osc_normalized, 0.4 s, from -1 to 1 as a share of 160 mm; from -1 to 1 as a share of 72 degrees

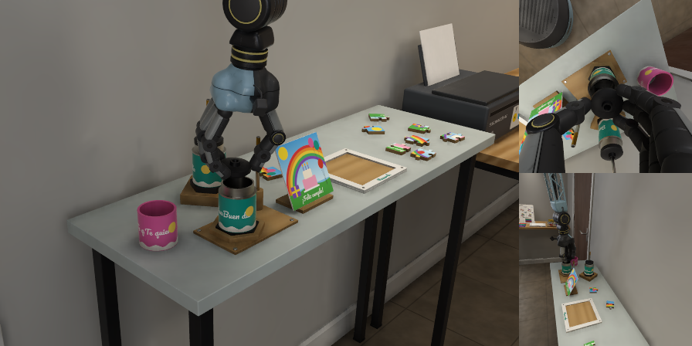R 654 -136 991, 11 -5 -99, 93 36 8, 52, tips 0 -36 175, 30 26 177, 0 40 179, -30 25 177. Camera 481 843 1398, 12 -91 -40, -99 -14 2

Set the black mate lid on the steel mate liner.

[-0.046, 0.035, -0.074, -0.025, -0.032, -0.001, 0.51, 0.000, 0.000, 0.000, 0.000, 0.000, 0.000, 0.000, 0.000, 0.000, 0.000, 0.000, 0.000]
